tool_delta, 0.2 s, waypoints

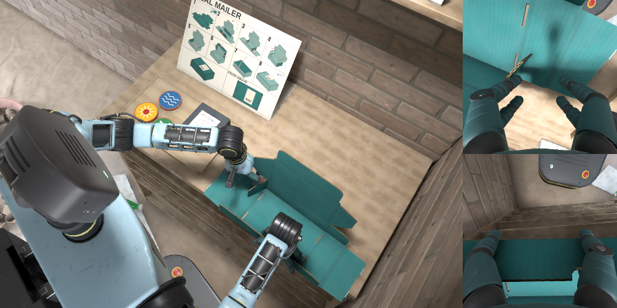R 125 1176 301, 1 100 1, -76 0 65, 112, tips 19 -66 131, 19 66 131, -19 66 131, -19 -67 131. L 33 1129 526, 21 98 1, -92 19 34, 55, tips 19 36 131, 19 -35 132, -19 -35 131, -19 35 131. Base. Camera 1989, -1 88 47, 100 1 0

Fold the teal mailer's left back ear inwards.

R500500507501502500500t500500500i500500500m500496502r500506502 L513488504497501525501t500500500i500499500m500500499r500500500 B500500500
